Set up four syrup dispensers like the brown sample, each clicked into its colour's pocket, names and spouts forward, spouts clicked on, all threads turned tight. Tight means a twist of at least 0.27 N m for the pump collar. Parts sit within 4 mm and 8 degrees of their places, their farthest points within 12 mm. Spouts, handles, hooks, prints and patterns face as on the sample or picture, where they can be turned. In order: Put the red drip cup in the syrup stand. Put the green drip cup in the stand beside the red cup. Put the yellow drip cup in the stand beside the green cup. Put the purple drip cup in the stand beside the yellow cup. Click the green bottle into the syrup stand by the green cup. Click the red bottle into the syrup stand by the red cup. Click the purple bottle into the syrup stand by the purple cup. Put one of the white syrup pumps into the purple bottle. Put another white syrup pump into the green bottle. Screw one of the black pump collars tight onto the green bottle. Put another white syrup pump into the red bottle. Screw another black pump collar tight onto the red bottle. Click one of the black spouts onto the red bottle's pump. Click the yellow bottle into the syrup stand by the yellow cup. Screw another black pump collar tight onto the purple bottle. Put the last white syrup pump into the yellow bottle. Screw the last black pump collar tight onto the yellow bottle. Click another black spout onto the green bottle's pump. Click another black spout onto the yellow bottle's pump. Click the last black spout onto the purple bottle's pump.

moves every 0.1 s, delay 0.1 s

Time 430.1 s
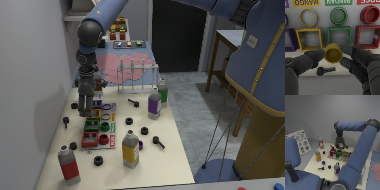C534 R445650449491600498508498400030t500473676i515525678m485526678e496519544

R531523531501487498500e504510532
R518523518e500514516
R509515507e498511505
R504505501e499505502
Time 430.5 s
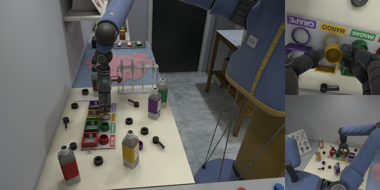C534 R456659461492600497523499403030t500473676i515525678m485526678e497523554

R502499499500500500500
hold
R501499500
R500504501
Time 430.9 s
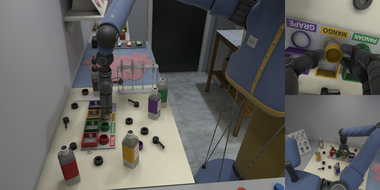C534 R457659461492600497523499403030t500473676i515525678m485526678e498523554

R500510501
R501513501
R501513500500500500500
R501511500
